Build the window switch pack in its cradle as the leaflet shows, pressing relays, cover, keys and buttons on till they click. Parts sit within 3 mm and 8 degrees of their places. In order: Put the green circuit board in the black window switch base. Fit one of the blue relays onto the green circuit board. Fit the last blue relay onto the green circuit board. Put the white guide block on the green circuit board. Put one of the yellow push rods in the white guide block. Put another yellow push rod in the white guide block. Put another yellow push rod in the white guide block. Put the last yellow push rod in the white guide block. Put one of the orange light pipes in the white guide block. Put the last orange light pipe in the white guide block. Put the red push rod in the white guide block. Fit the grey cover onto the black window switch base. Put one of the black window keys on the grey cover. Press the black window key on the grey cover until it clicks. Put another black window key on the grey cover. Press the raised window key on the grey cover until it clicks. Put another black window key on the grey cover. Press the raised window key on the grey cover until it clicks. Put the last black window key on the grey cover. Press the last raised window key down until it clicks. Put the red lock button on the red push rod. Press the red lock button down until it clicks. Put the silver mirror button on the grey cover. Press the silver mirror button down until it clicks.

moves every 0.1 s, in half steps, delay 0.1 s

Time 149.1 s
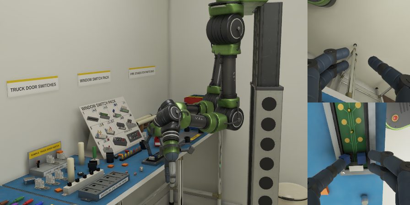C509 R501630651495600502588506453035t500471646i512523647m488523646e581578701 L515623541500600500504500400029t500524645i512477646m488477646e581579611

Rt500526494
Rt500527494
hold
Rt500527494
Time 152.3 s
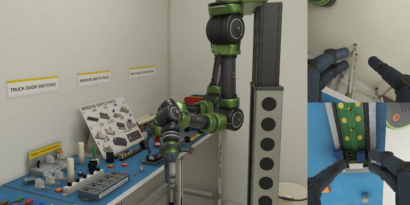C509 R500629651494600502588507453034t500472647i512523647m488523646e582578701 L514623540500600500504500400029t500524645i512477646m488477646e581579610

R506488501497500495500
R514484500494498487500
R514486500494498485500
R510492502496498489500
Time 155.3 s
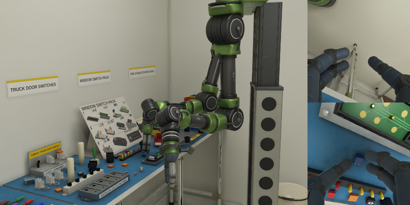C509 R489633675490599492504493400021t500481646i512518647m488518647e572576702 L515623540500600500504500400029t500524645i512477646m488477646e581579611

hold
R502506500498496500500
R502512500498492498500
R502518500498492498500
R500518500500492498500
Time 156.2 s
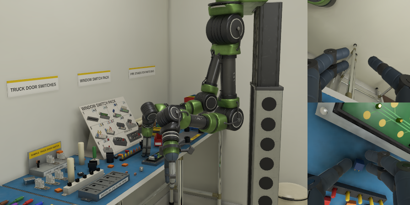C509 R489638675492599492509492401021t500481646i512518647m488518647e571576702 L515623540500600500504500400029t500524645i512477646m488477646e581579611

hold
hold
Rt500505500i500495500m500495500
R502502500
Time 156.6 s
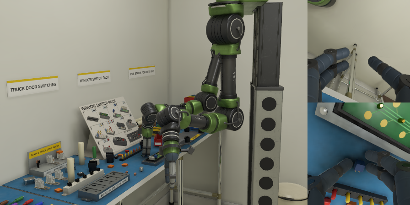C509 R489638675492599492509493401020t500481645i512518647m488518647e571576702 L515623540500600500504500400029t500524645i512477646m488477646e581579611

Ri500495500m500495500
Rt500505500i500495500m500495500
Ri500495500m500495500
Rt500499500i500495500m500500499
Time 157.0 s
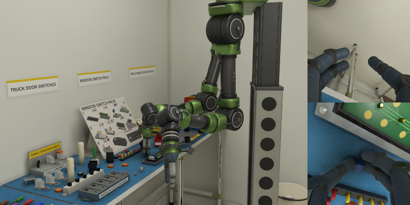C509 R489638675492599492509493401010t500486645i512512647m488514647e571576702 L515623540500600500504500400029t500524645i512477646m488477646e581579611

Ri500494500m500500499
Ri500494500
Rt500502499i500499499m500497499
Rt500506498i500499498m500494498
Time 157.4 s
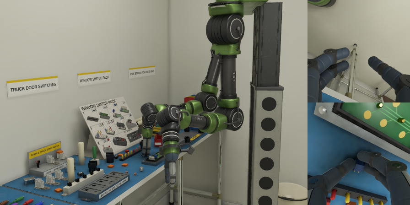C509 R489639674492599492509492401008t500486645i512507647m488514647e571576702 L515623540500600500504500400029t500524645i512477646m488477646e581579611

Rt500508498i500497498m500493498
Rt500507498m500493498
R502496500i500498499
R502490500m500492497
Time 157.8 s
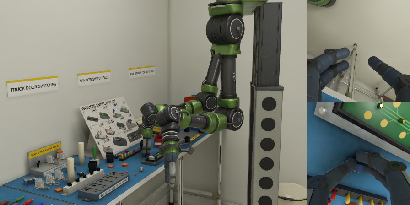C509 R489639675492599492509492401003t500489645i512504645m488514647e571576702 L515623540500600500504500400029t500524645i512477646m488477646e581579611

R502482502m500491497
R502480502
R502484502
R502490500
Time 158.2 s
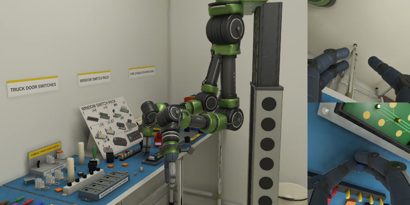C509 R489636675492599492509492401003t500489644i512503644m488514647e571576702 L515623540500600500504500400029t500524645i512477646m488477646e581579611

hold
hold
hold
R498496498491502503500
R497494493485502504500
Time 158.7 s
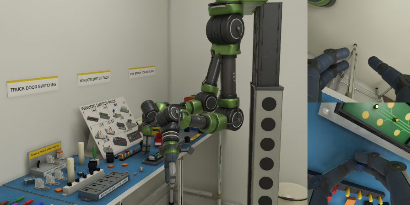C509 R489635674492599491509492401003t500489644i512503644m488514647e571576702 L515623540500600500504500400029t500524645i512477646m488477646e581579611

R492492487475504506500
R489490480466506509500
R488488478460510509500
R490484478458510509500
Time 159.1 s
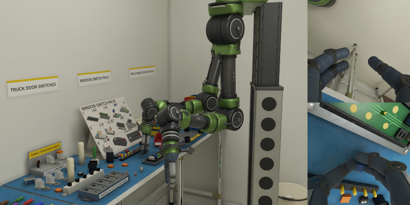C509 R487634671488596476507476403003t500489644i512503644m488514647e573576704 L515623540500600500504500400029t500524645i512477646m488477646e581579611

R491482478458510509500
R493480479458510511500
R497478483458512509500
R499476484456514509500
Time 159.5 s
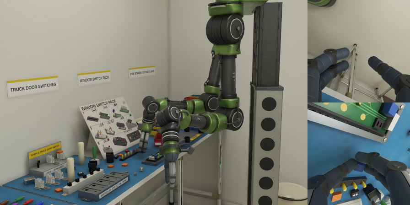C509 R485631667481588456503455411003t500489644i512503644m488514647e577578707 L515623540500600500504500400029t500524645i512477646m488477646e581579611

R500474486456514507500
R502472488458516507500
R506472491459516505500
R509472493459516505500
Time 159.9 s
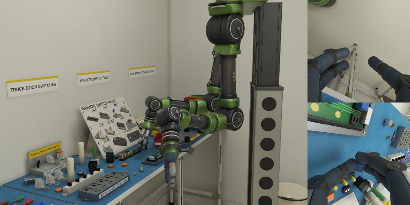C509 R484626663471570435498431427003t500489644i512503644m488514647e582579710 L515623540500600500504500400029t500524645i512477646m488477646e581579611

R511470498459518505500
R512470500459518503500
R513470504459520501500
R515472505459520501500
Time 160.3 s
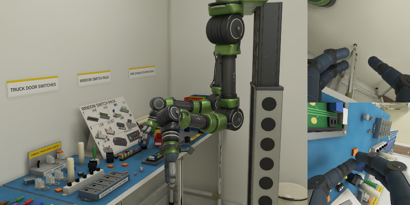C509 R485621662463553424494417445003t500489644i512503644m488514647e589580713 L515623540500600500504500400029t500524645i512477646m488477646e581579611

R517472509462522500500
R518474511462522500500
R522474516462522498500
R523476518462522498500
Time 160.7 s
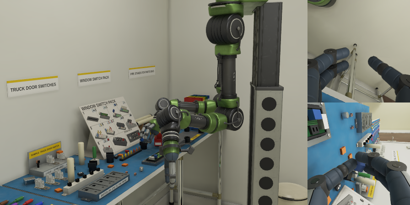C509 R488615664451532419487405471003t500489644i512503644m488514647e598580715 L515623540500600500504500400029t500524645i512477646m488477646e581579611

R523478520462524496500
R523480522462524496500
R524482526464526494500
R526484529464526494500
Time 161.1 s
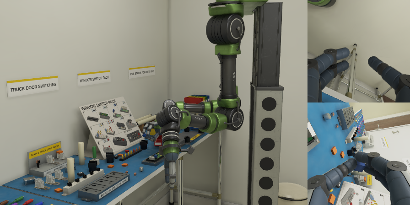C509 R491611667441516421482402493003t500489644i512503644m488514647e607579715 L515623540500600500504500400029t500524645i512477646m488477646e581579610

R527486531465526492500
R529488531465526492500
R529492533465528492500
R531494536467528490500
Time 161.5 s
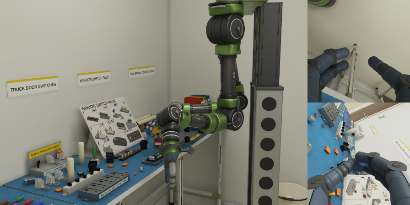C509 R496608673428502431478405520003t500489644i512503644m488514647e616577714 L515623540500600500504500400029t500524645i512477646m488477646e581579610

R532498538467528490500
R534500538467528488500
R536504540467530488500t500504499m500490497
R538506541470530487500
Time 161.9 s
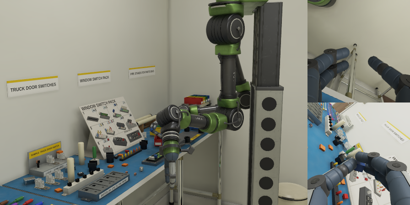C509 R501608680416494445478413543003t500489645i512503644m488514647e626574712 L515623540500600500504500400029t500524645i512477646m488477646e581579610

R540508541470530487500
R542512541470530487500
R544514542470530487500
R546518540472530487500
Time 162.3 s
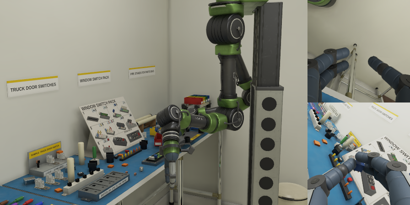C509 R508609688407493463481424563003t500488645i512503644m488513647e635570709 L515623540500600500504500400029t500524645i512477646m488477646e581579611

R550520541472530485500
R552524539472530485500
R556526540472532483500
R557526538472532483500
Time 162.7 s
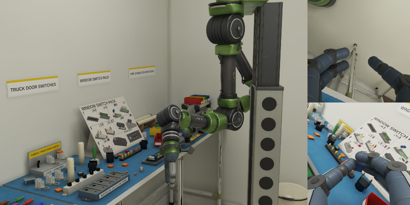C509 R517613695402497482488438578003t500488645i512503644m488513647e643566705 L515623540500600500504500400029t500524645i512477646m488477646e581579611

R557526536474530484500
R553526533476528486500
R544522526482522489500
R531516519485518491500
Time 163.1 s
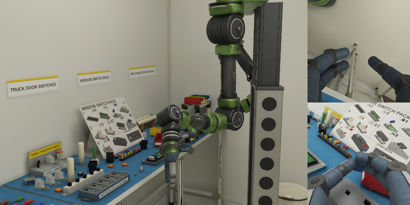C509 R526618702400506500497452588003t500488645i512503644m488513647e651560700 L515623540500600500504500400029t500524645i512477646m488477646e581579611

R518508511
hold
hold
hold
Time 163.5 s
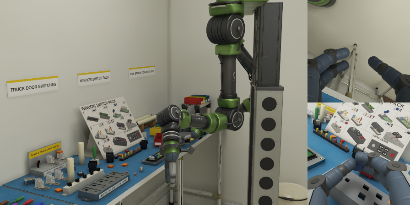C509 R530620704401509506501457590003t500488645i512503644m488513647e653558698 L515623540500600500504500400029t500524645i512477646m488477646e581579611

hold
hold
R498500502
hold
R498500502
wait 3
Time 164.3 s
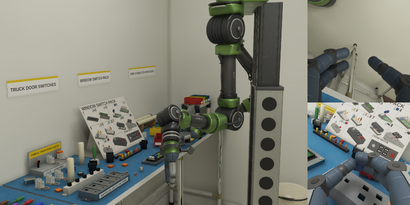C509 R529620704401509506501457590003t500488645i512503644m488513647e653558698 L515623540500600500504500400029t500524645i512477646m488477646e581579611

R506514501500502500500
R510526502500504500500
R514534502500506500500
R514534502500506500500
R510530502
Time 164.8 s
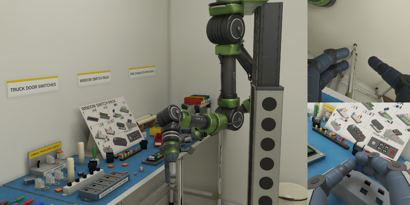C509 R530623704401508508503456590003t500488645i512503644m488513647e653558702 L515623540500600500504500400029t500524645i512477646m488477646e581579611

R506524501
R502516500
R500508500
hold
